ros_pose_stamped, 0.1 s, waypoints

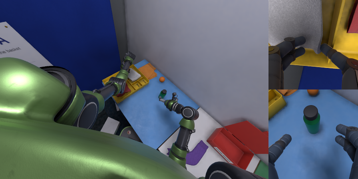R 476 -88 167, 67 21 -71, 30 -95 0, 83, tips 0 -51 145, 12 50 147, -12 50 147. L 661 400 52, 18 12 -98, -82 56 -8, 27, tips 0 22 145, 12 -22 147, -12 -22 147. Base. Camera 94 28 834, 45 21 -87, 42 -91 0
right_pose: {position: {x: 0.4759, y: -0.0885, z: 0.1673}, orientation: {x: -0.913, y: -0.142, z: -0.379, w: 0.058}}
right_gripper: {position: 0.0832}
right_thumb: {thumb_x: 0.0000, thumb_y: -0.0506, thumb_z: 0.1455}
right_index: {index_x: 0.0115, index_y: 0.0497, index_z: 0.1468}
right_middle: {middle_x: -0.0115, middle_y: 0.0497, middle_z: 0.1467}
left_pose: {position: {x: 0.6613, y: 0.4002, z: 0.0525}, orientation: {x: -0.467, y: 0.878, z: 0.011, w: 0.109}}
left_gripper: {position: 0.0269}
left_thumb: {thumb_x: 0.0000, thumb_y: 0.0219, thumb_z: 0.1445}
left_index: {index_x: 0.0115, index_y: -0.0220, index_z: 0.1466}
left_middle: {middle_x: -0.0115, middle_y: -0.0223, middle_z: 0.1466}
base: {forward: 0.0000, left: 0.0000, turn_left: 0.000}

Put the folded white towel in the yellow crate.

right_pose: {position: {x: 0.4776, y: -0.0875, z: 0.1647}, orientation: {x: -0.912, y: -0.144, z: -0.380, w: 0.053}}
right_gripper: {position: 0.0839}
right_thumb: {thumb_x: 0.0000, thumb_y: -0.0504, thumb_z: 0.1454}
right_index: {index_x: 0.0115, index_y: 0.0495, index_z: 0.1465}
right_middle: {middle_x: -0.0115, middle_y: 0.0496, middle_z: 0.1464}
left_pose: {position: {x: 0.6602, y: 0.4013, z: 0.0617}, orientation: {x: -0.467, y: 0.877, z: 0.014, w: 0.115}}
left_gripper: {position: 0.0311}
left_thumb: {thumb_x: 0.0000, thumb_y: 0.0246, thumb_z: 0.1457}
left_index: {index_x: 0.0115, index_y: -0.0218, index_z: 0.1467}
base: {forward: -0.0007, left: 0.0000, turn_left: 0.000}
